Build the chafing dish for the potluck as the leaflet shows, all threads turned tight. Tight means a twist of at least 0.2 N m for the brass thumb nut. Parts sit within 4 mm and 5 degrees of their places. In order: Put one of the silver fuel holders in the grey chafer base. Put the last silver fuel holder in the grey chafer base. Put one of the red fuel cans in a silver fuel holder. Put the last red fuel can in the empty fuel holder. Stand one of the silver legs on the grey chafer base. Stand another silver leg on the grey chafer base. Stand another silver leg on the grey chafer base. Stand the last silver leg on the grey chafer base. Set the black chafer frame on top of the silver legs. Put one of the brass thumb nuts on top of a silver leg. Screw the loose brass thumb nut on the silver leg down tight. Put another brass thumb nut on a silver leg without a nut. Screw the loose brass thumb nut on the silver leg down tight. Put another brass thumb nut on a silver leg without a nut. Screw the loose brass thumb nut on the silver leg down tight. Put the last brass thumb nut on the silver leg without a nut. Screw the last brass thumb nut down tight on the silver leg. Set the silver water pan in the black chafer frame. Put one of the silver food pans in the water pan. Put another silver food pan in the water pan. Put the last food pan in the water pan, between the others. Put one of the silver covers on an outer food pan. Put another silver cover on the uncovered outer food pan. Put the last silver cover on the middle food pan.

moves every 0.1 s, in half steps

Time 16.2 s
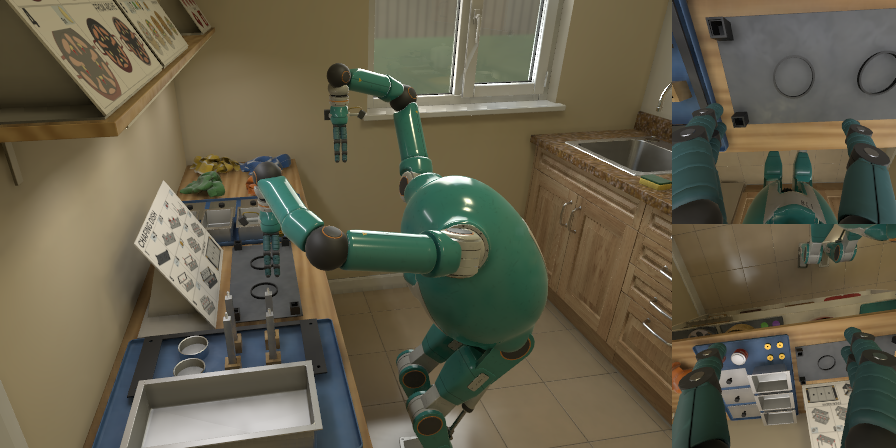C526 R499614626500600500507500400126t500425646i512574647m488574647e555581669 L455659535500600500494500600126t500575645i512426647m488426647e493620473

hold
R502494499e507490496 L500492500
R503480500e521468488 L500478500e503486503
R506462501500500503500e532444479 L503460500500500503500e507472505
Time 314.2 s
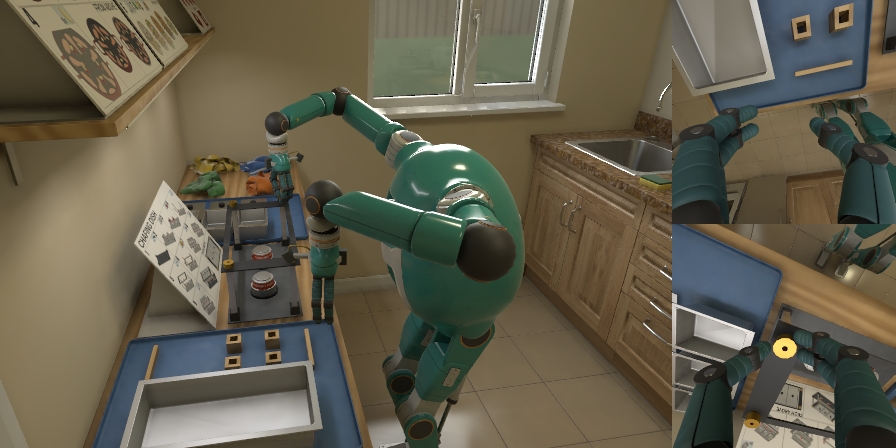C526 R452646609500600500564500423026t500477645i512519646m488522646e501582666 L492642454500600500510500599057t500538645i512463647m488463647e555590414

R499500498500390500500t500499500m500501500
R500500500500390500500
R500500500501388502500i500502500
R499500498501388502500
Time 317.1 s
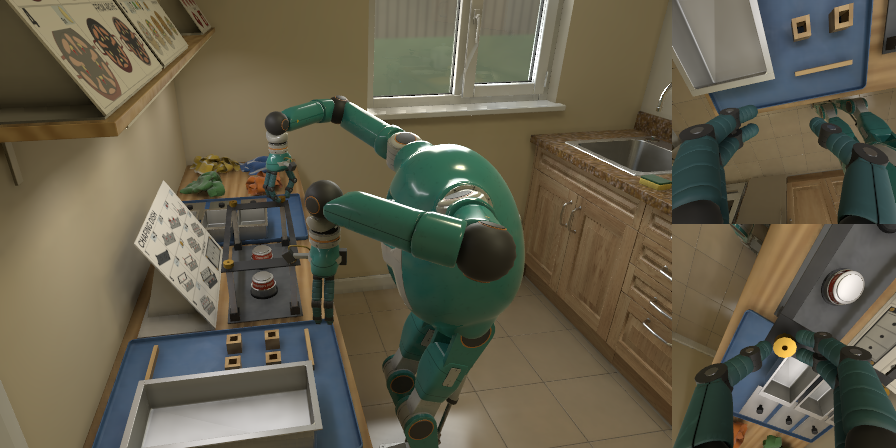C526 R453646609500600500427500431024t500479645i512520646m488520646e499590668 L492642454500600500510500599057t500538645i512463647m488463647e555590414

R500500500500502500500t500504500i500496500m500496500
R500500500500502500500t500504500i500496500m500496500
R500500500500510500500t500499500i500496500m500496500
R502500499500546500500i500501500m500496500
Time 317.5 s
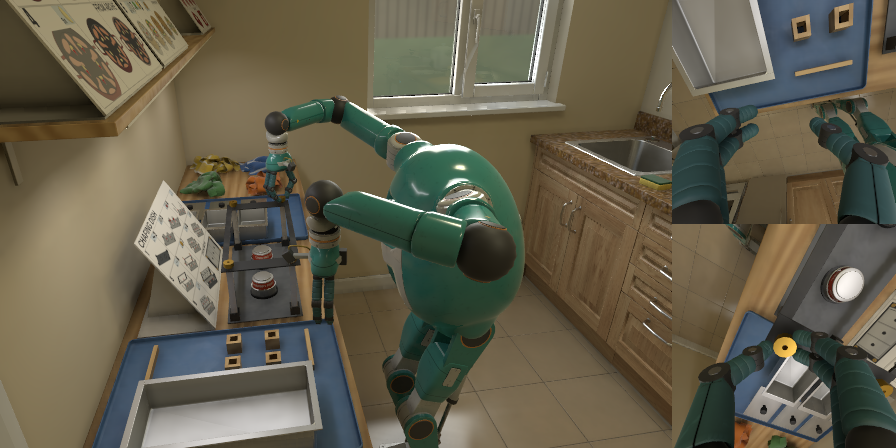C526 R453646609500600500422500437020t500480645i512517647m488517647e499590668 L492642454500600500510500599057t500538645i512463647m488463647e555590414

R502500499500584500500t500501500i500501500m500501500e502492499
R502500499500604500500t500512496i500492497m500492497
R503500497499610498500t500523490i500483493m500484493
R500500497499610498500t500530485i500476490m500477490
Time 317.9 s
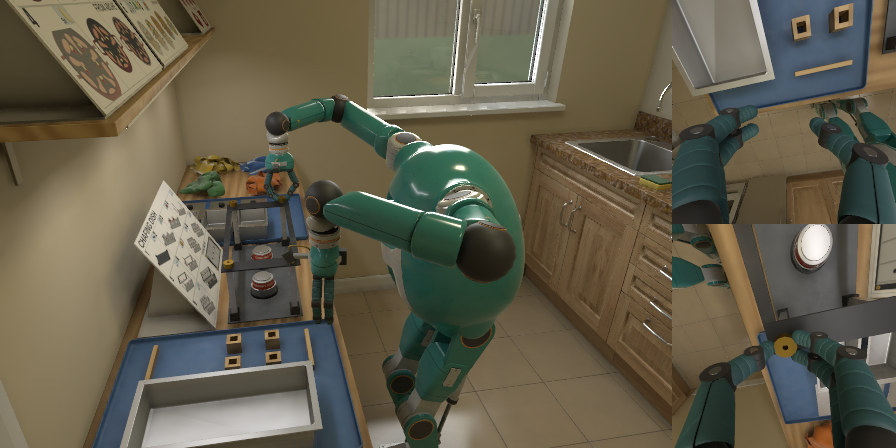C526 R453646609500600500400500510016t500483644i512517646m488514646e499589668 L492642454500600500510500599057t500538645i512463647m488463647e555590414

R500500497500610500500e500492497
R499498496500612500500m500480491
R499498496500612500500
R497500497499612498500i500477490e500492497
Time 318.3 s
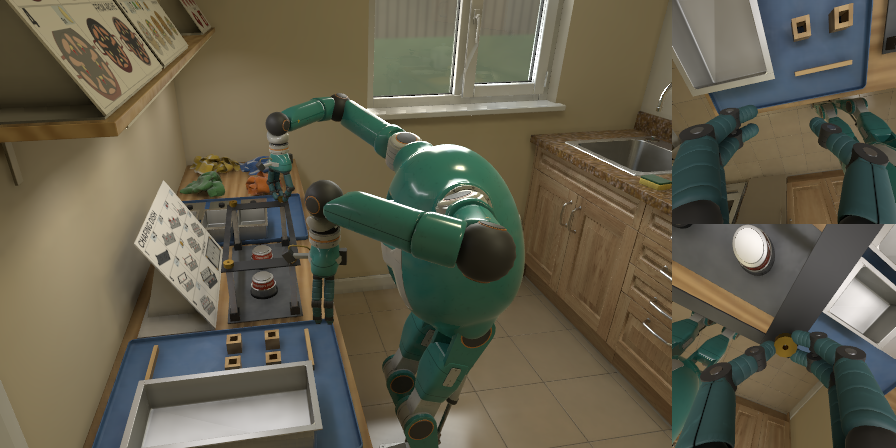C526 R453646609500600500440500580014t500483644i512516646m488514645e499588668 L492642454500600500510500599057t500538645i512463647m488463647e555590414

R497500497499612498500
R497498497500612500500
R495498497500610500500
R495498497500610500500e499492496
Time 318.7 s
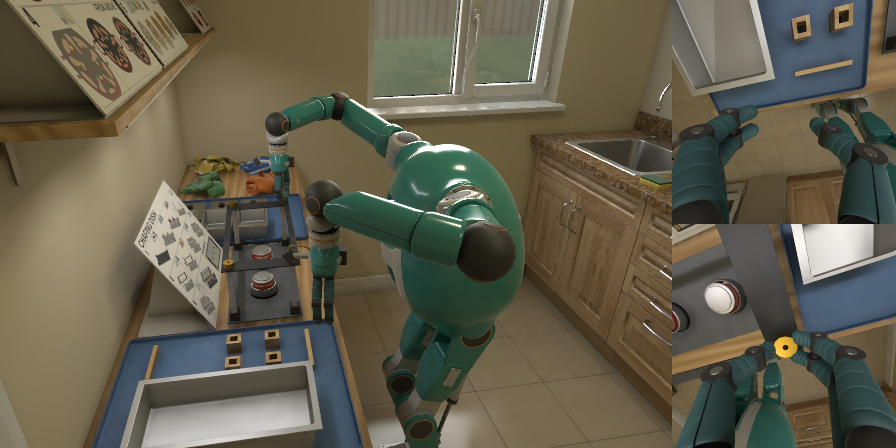C526 R453646608500600500519500598014t500483644i512516646m488514645e499586667 L492642454500600500510500599057t500538645i512463647m488463647e555590414

R494498499500612500500
R494500499500612500500
R494500499500612500500e499490496
R494498499498612501500
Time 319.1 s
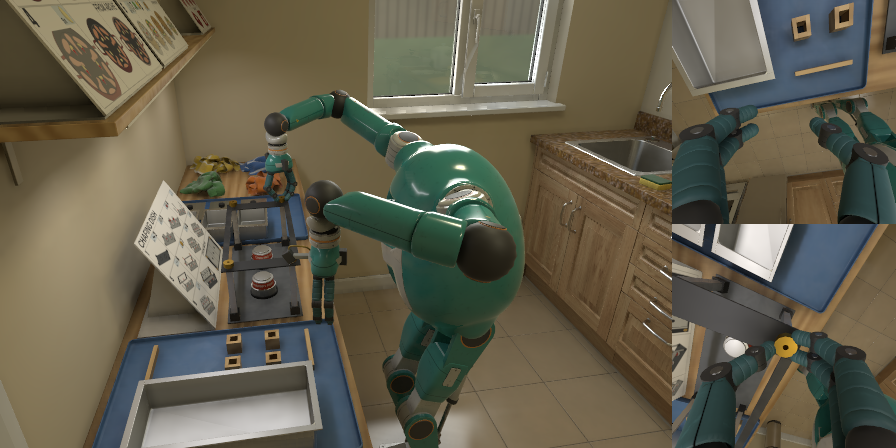C526 R452646608500600501586500552014t500484644i512516646m488514645e499585666 L492642454500600500510500599057t500538645i512463647m488463647e555590414

R494498502498612501500
R494498502500612500500
R495498504500612500500
R497498503500612500500e504490499
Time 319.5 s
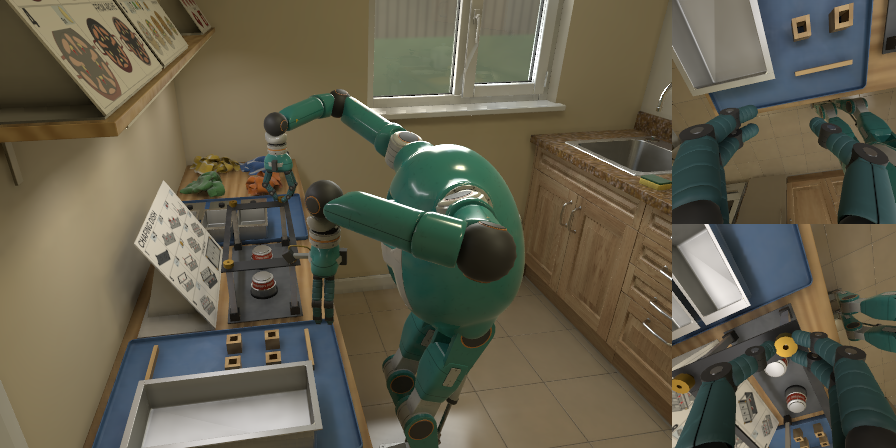C526 R452646609500600500596500471014t500484644i512516646m488514646e499584666 L492642454500600500510500599057t500538645i512463647m488463647e555590414

R497500503500612500500
R498500504500610500500
R498500504500612500500
R500498503500612500500
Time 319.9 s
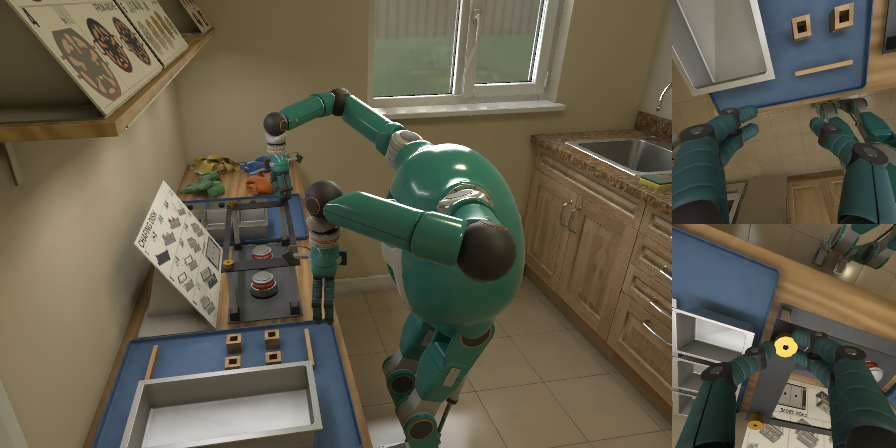C526 R452646609501600500542500409014t500484644i512516646m488514646e500583666 L492642454500600500510500599057t500538645i512463647m488463647e555590414

R500498503500612500500e507490502
R501500502500612500500
R501498502500604500500
R501498502500564500500
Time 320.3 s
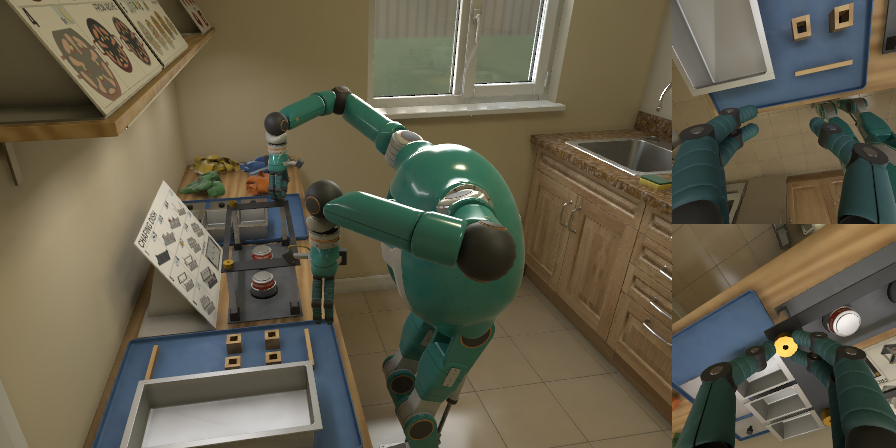C526 R452646609500600500467500405014t500484644i512516646m488514646e501581666 L492642454500600500510500599057t500538645i512463647m488463647e555590414

R500500500500522500500t500524487i500478490m500482492
Rt500519492i500482493m500487495
Rt500518492i500483493
Rt500514494i500487495m500490496
Rt500505498i500495499m500496499
R500500497t500499500i500501500m500501500
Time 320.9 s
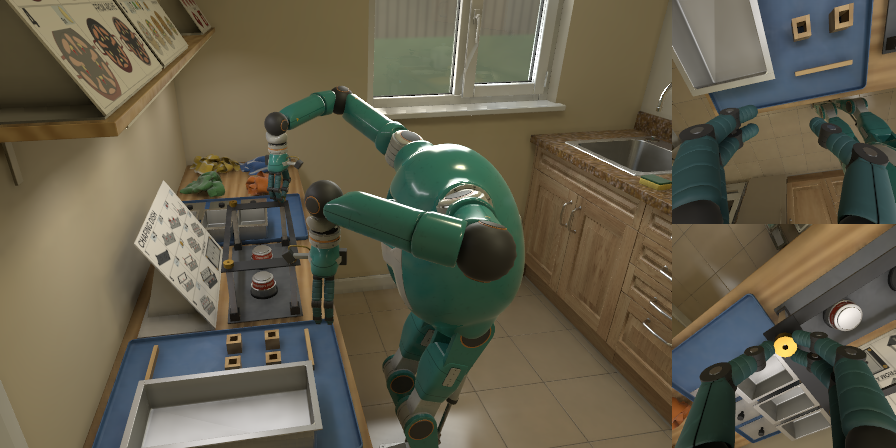C526 R452646609500600500464500407016t500482645i512517646m488514646e501581666 L492642454500600500510500599057t500538645i512463647m488463647e555590414

R500500497500498500500t500498500i500502500m500502500
R500500500500490500500t500498500i500503500m500503500
R500500500500454500500t500497500i500504500m500504500
R500500500501414502500i500504500e497498497
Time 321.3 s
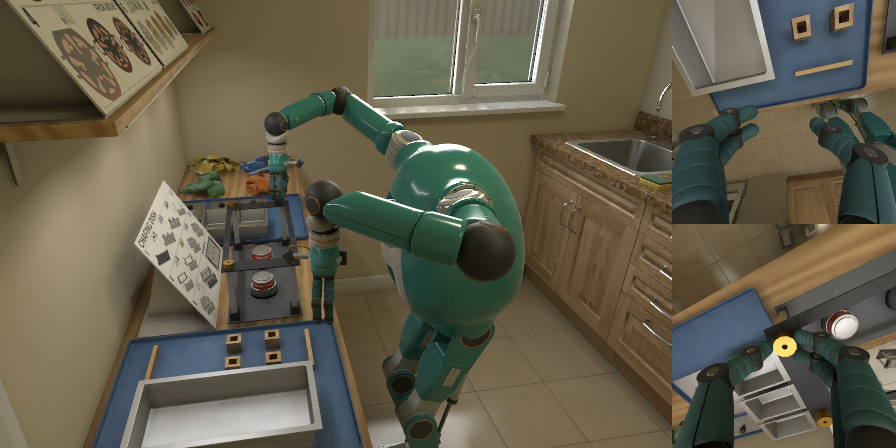C526 R452646609500600500487500401023t500479645i512520646m488518646e501582666 L492642454500600500510500599057t500538645i512463647m488463647e555590414

R500500500501394502500t500499500m500503500
R500498500500390500500t500499500m500504500
R497498500500390500500t500499500
R498502501501388502500t500498500
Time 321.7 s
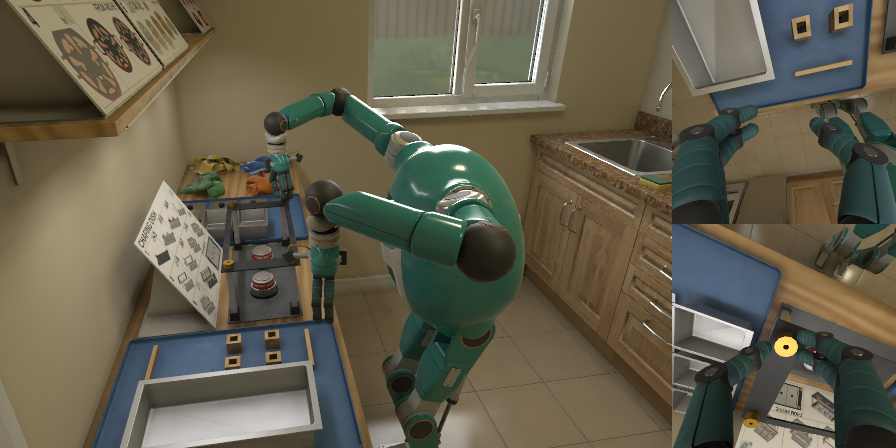C526 R452646609500600500564500423027t500477645i512522646m488521646e500583666 L492642454500600500510500599057t500538645i512463647m488463647e555590414

R499500498501390502500m500502500
R499500498500390500500e500500500
R500500497500388500500
R500500497500388500500
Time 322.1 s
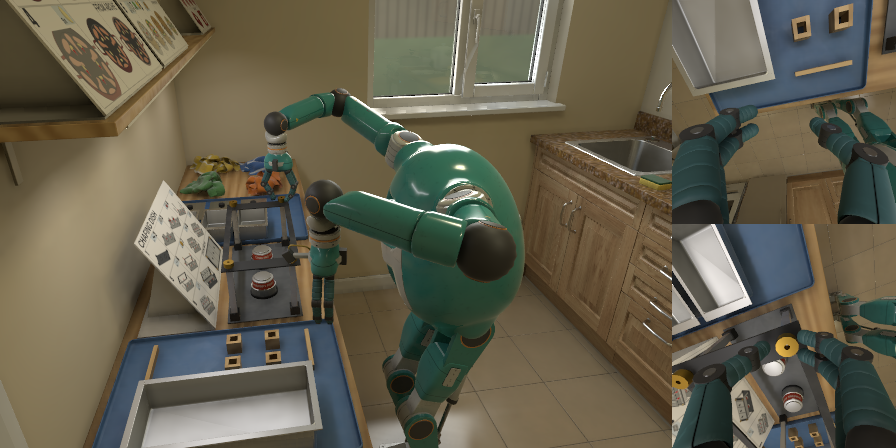C526 R452646609500600500600500496029t500476645i512522646m488523646e500583666 L492642454500600500510500599057t500538645i512463647m488463647e556590414

R502502499500388500500
R500500500500390503500
R500500500500390503500e501502502
R502500499500390500500
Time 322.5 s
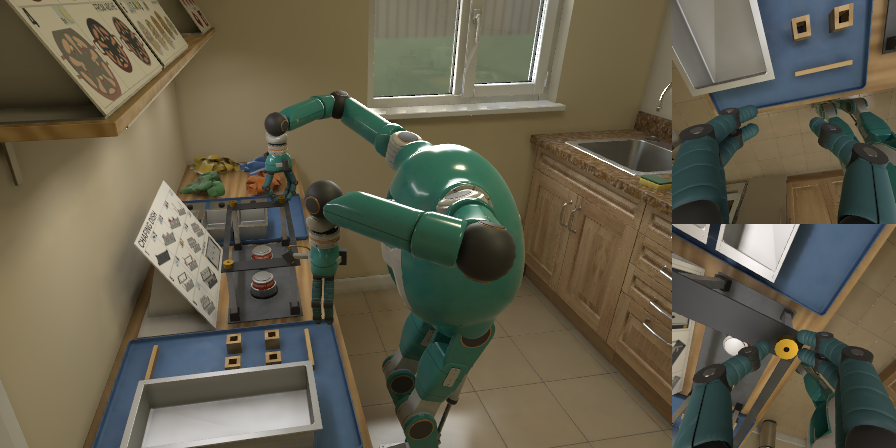C526 R452646609499600500570500571030t500476645i512522646m488523646e500585667 L492642454500600500510500599057t500538645i512463647m488463647e555590414

R502498499500388500500
R500500500501388502500
R500500500501388502500e501500502
R503500500500388500500
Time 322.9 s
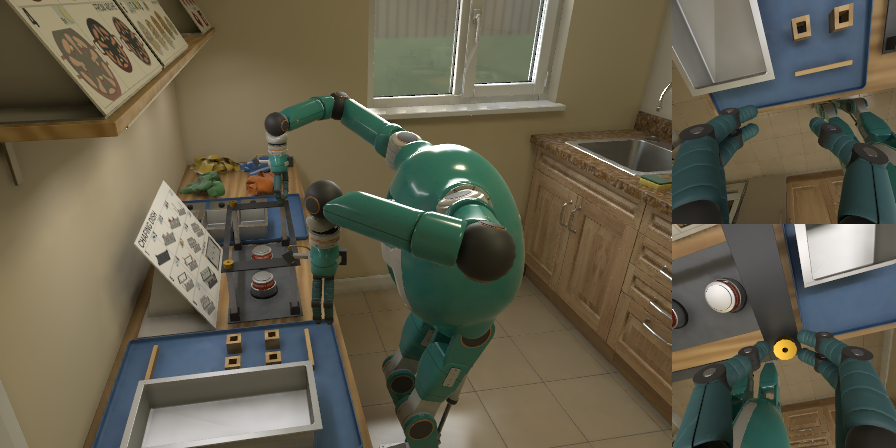C526 R452646608500600500494500600030t500476645i512522646m488523646e499586667 L492642454500600500510500599057t500538645i512463647m488463647e555590414

R503500500500390500500
R501502502500390500500
R500500500500388500500
R501500502500388500500e501500502
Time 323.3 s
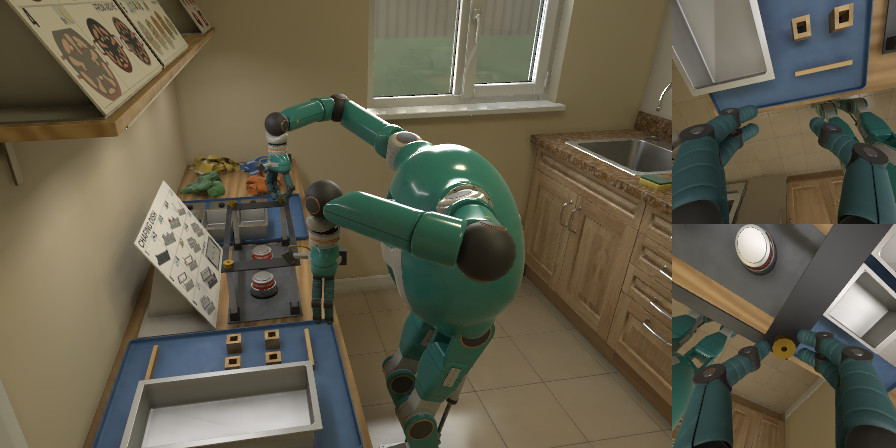C526 R453646609500600500422500562030t500476645i512522646m488523646e499588667 L492642454500600500510500599057t500538645i512463647m488463647e555590414

R501500502498390501500
R500498500498390501500
R501500502501388502500
R498500501501388502500
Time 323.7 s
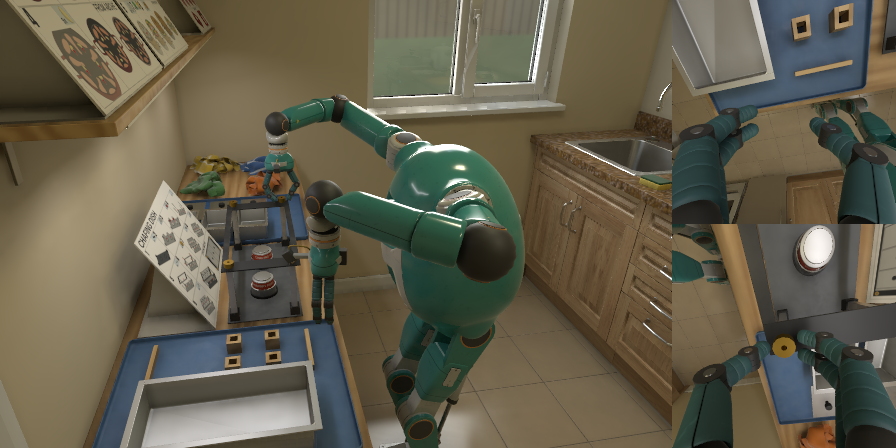C526 R453646609500600500401500484030t500476645i512522646m488523646e499589668 L492642454500600500510500599057t500538645i512463647m488463647e555590414

R498500501500390500500e500500500
R498500501500396500500
R501500502500436500500
R500502500500476500500
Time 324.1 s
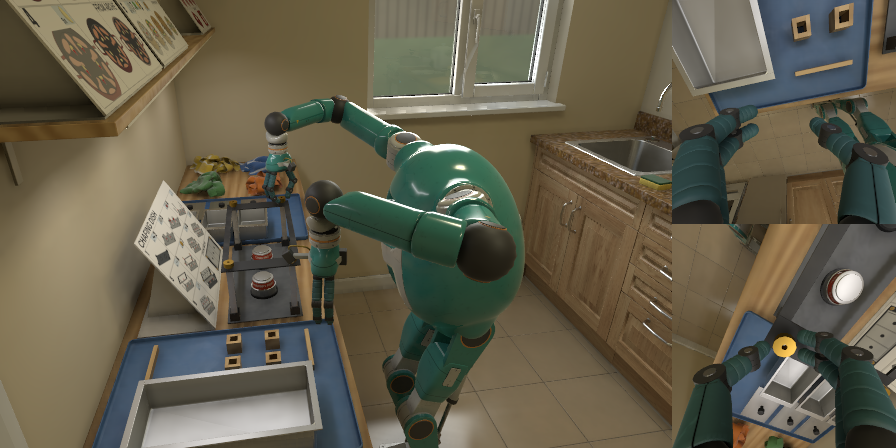C526 R453646609501600500427500431030t500476645i512522646m488523646e499589668 L492642454500600500510500599057t500538645i512463647m488463647e555590414

R500500500
hold
Rt500503500i500496500m500497500
Rt500504500m500496500
R502500499500502500500i500496500
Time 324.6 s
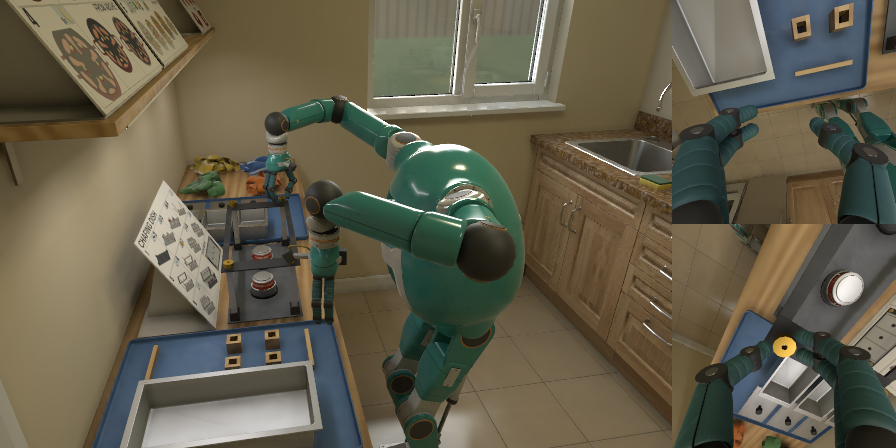C526 R453646609500600500428500431024t500479645i512520646m488520646e499589668 L492642454500600500510500599057t500538645i512463647m488463647e555590414

Rt500504500i500496500m500496500
R500500500500502500500t500504500i500496500m500496500
R500500500500502500500t500499500i500496500m500496500
R500500500500510500500i500501500m500496500
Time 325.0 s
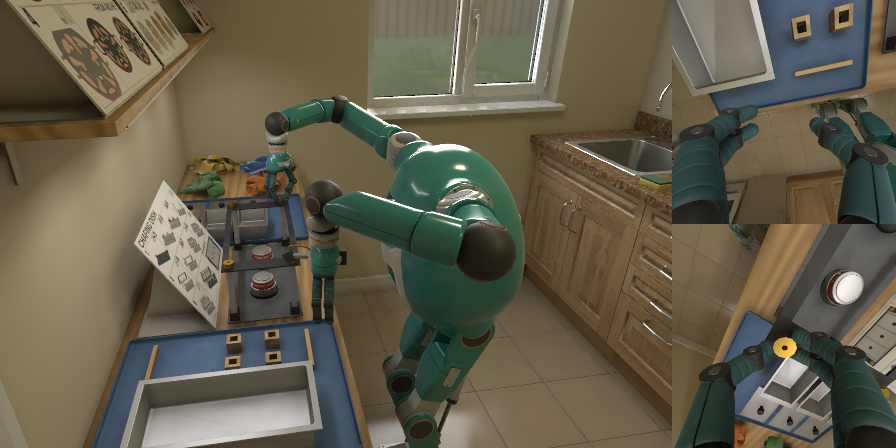C526 R453646609500600500426500433020t500480645i512517647m488517646e499589668 L492642454500600500510500599057t500538645i512463647m488463647e555590414

R502500499500546500500t500501500i500499500m500501500
R502500499500584500500t500513496i500491497m500492497
R502500499500604500500t500524490i500482493m500484493
R502500499499610498500t500530484i500477489m500477489e502492499
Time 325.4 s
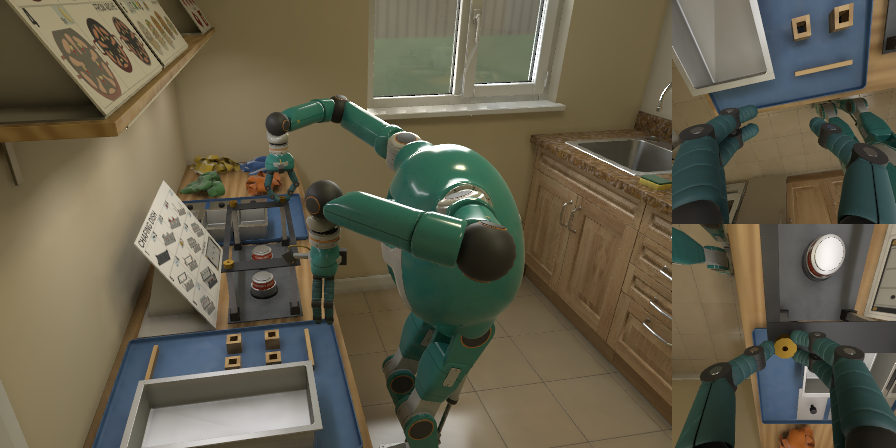C526 R453646609500600500401500489016t500483645i512515646m488516646e499589668 L492642454500600500510500599057t500538645i512463647m488463647e555590414

R502500499499610498500t500525487i500480491m500480491
R500500497500610500500t500527486i500478490m500478490
R500498497500612500500
R500500497499612498500e499492496
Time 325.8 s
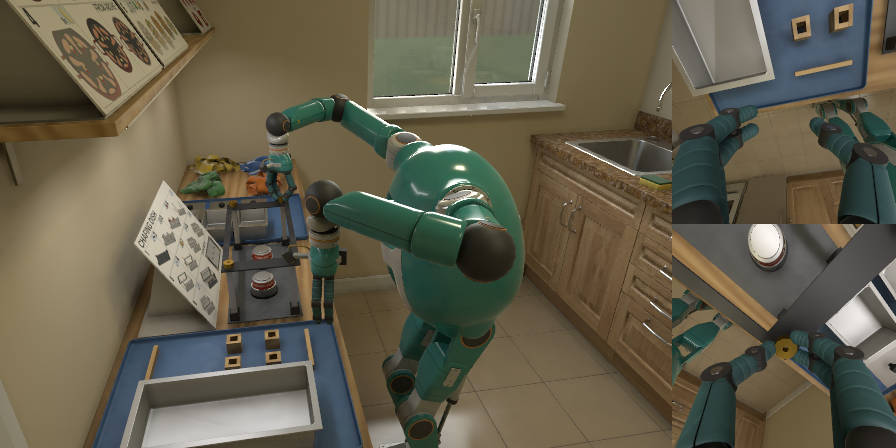C526 R453646608500600500425500566014t500484644i512515646m488516646e499588668 L492642454500600500510500599057t500538645i512463647m488463647e555590414

R499500496499612498500
R499498496499612498500
R499498496500610500500e499492496
R499500496500610500500
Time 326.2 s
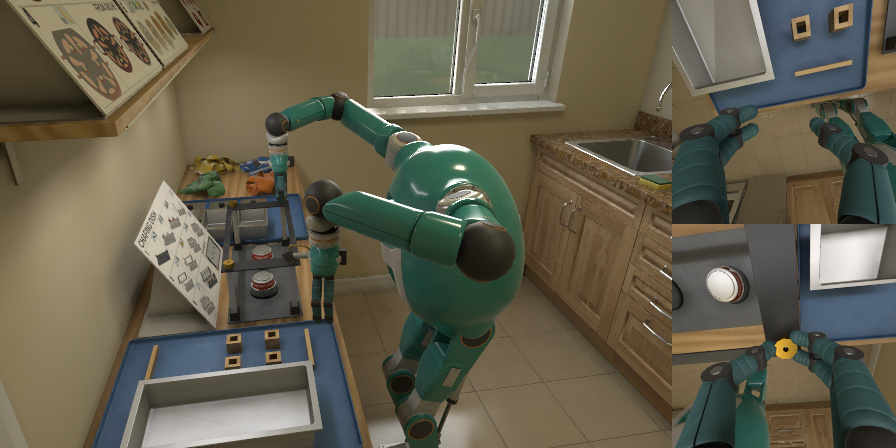C526 R453646608499600500499500600014t500484644i512515646m488516646e499586667 L492642454500600500510501599057t500538645i512463647m488463647e555590414

R498500494499612498500
R498500494499612498500e499490496
R498498494500610500500
R498498494498610501500
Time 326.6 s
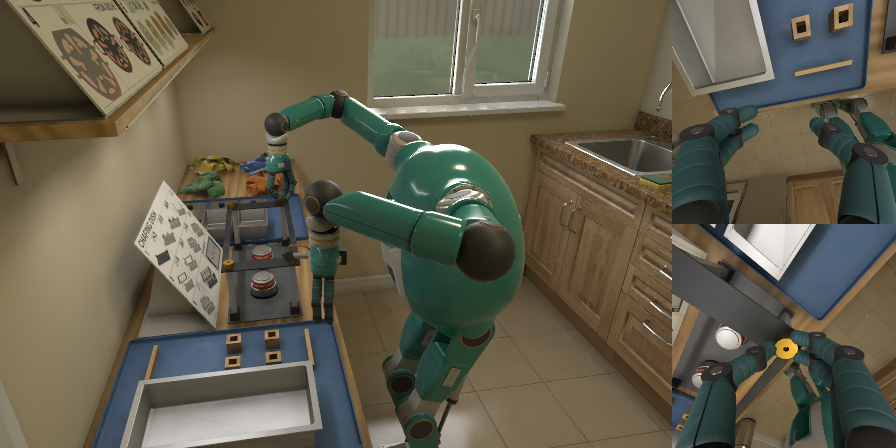C526 R453646608500600501573499568014t500484644i512515646m488516646e499585666 L492642454500600500510500599057t500538645i512463647m488463647e555590414

R496500495498610501500
R496498495498610501500
R496498495498612501500
R496500495498612501500e502488496
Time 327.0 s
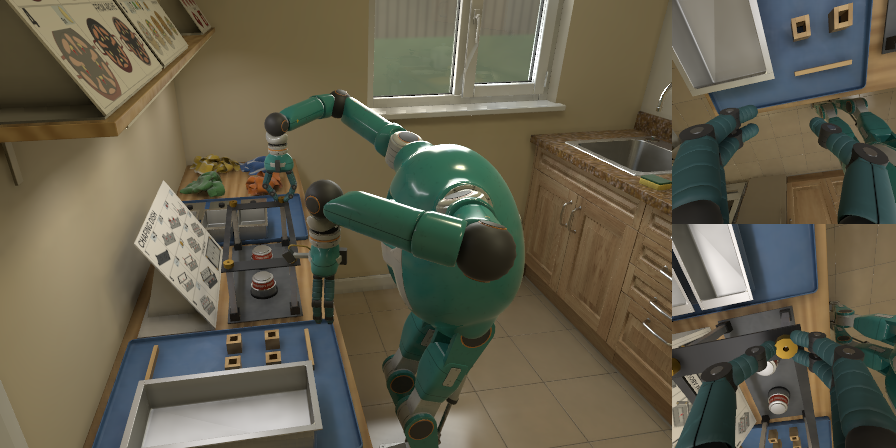C526 R452646609500600501600500491014t500484644i512515646m488516646e499584666 L492642454500600500510501599057t500538645i512463647m488463647e555590414

R496500495497610500500
R496498495498610501500
R497500497500612500500
R497500497500612500500
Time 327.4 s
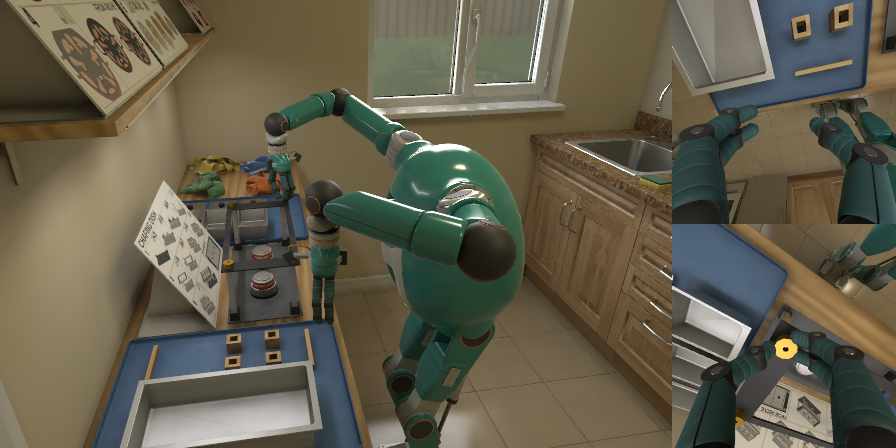C526 R453646609501600501560500420014t500484644i512515646m488516646e500583666 L492642454500600500510500599057t500538645i512463647m488463647e555590414

R497498497498612501500
R497498497498612501500e503488497
R497500497500610500500
R499500498500604500500
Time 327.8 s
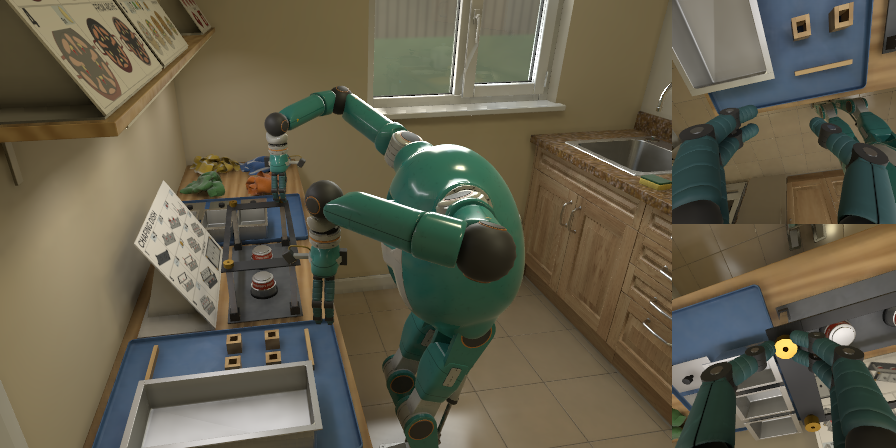C526 R453646609501600500483501402014t500484645i512514646m488516646e500581666 L492642454500600500510500599057t500538645i512463647m488463647e555590414

R497498500500566500500
R496500498500524500500
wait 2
Rt500520490i500484493m500483493
R497500497t500507497i500494498m500494498
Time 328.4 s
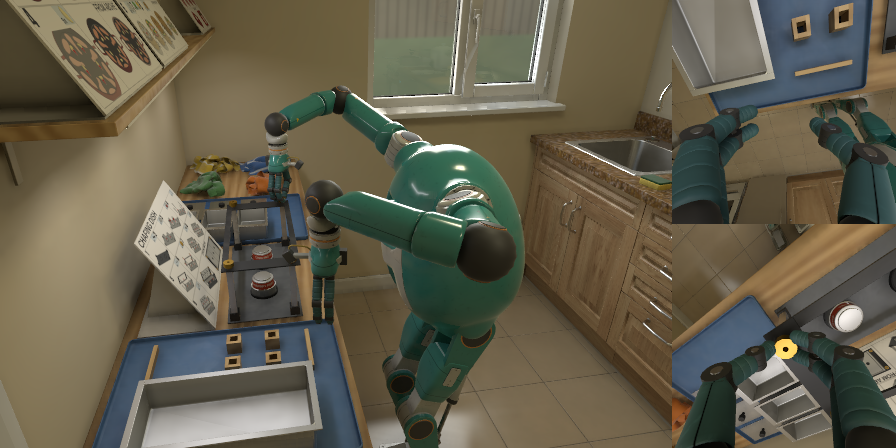C526 R453646609501600500463501407015t500483645i512515646m488516646e500581666 L492642454500600500510500599057t500538645i512463647m488463647e555590414

R497500497500496503500t500499500i500501500m500501500
R497500497500488500500t500498500i500502500m500502500
R499500498500452500500t500498500i500504500m500504500
R497500500500414500500t500498500i500504500m500505500
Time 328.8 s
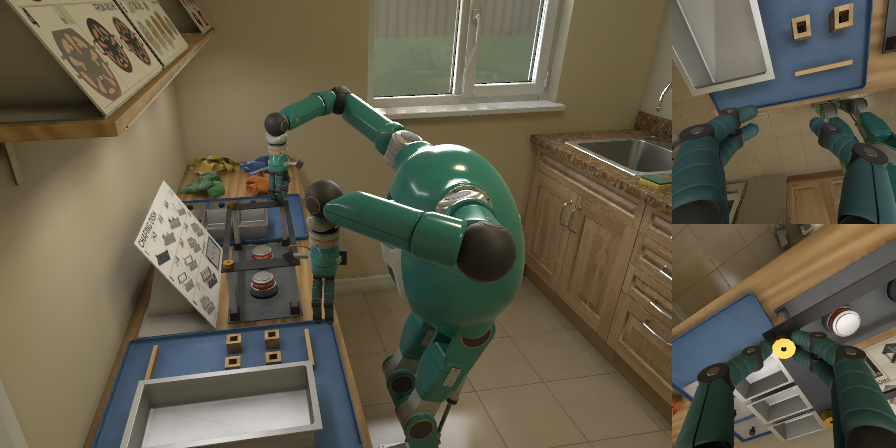C526 R453646609501600500478500402021t500479645i512516646m488517646e500581666 L492642454500600500510500599057t500538645i512463647m488463647e555590414

R497500500501394502500m500504500e500500500
R497500500501390502500t500499499m500502500
R499500498500390500500
R500502500500390500500i500502500
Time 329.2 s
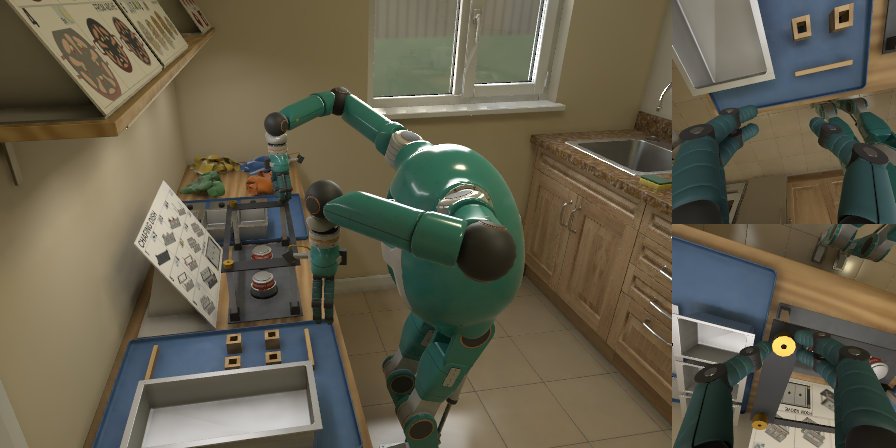C526 R452646608500600501555500417025t500478645i512520646m488521646e500582666 L492642454500600500510500599057t500538645i512463647m488463647e555590414

R500500500500388500500t500499500i500503500m500501500
R500500500500388500500t500499501m500501501e500500500
R499500498500388500500m500502501
R500498497500388503500t500499501
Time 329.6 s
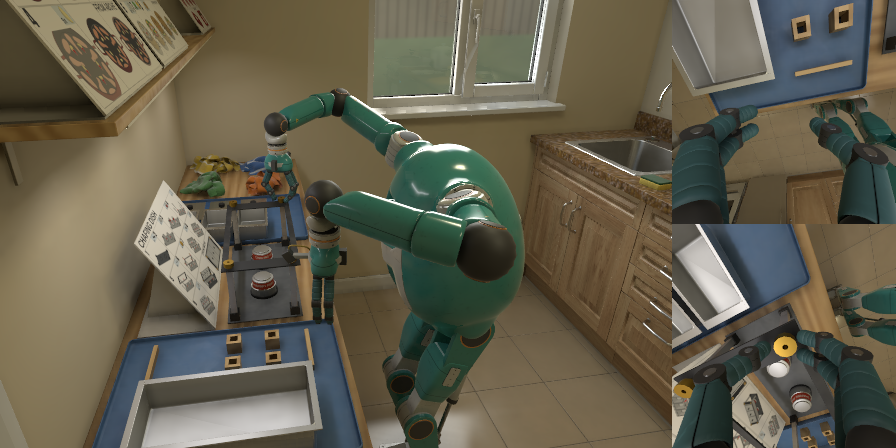C526 R452646608500600500599500486028t500477645i512522646m488522646e499583666 L492642454500600500510500599057t500538645i512463647m488463647e556590414

R500502497500390503500
R500500500500390500500
R500500500500388500500
R502500499501388502500e500500500
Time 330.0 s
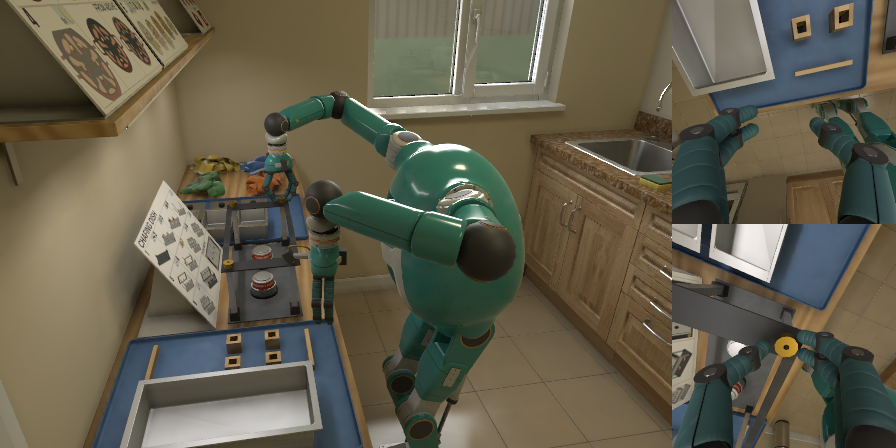C526 R452646608500600500577500564029t500476645i512522646m488523647e499586667 L492642454500600500510500599057t500538645i512463647m488463647e555590414

R502500499501388502500
R502500499500390500500
R501500502500390500500
R500500500500388500500
